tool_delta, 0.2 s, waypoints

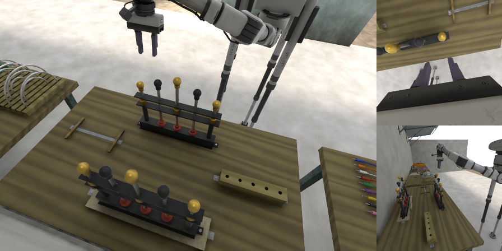R -128 362 628, -2 99 -12, -96 1 28, 43. Base. Camera 1556, 4 78 62, 100 -5 0

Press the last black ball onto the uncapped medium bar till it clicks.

R499503499499500500517 B500500500
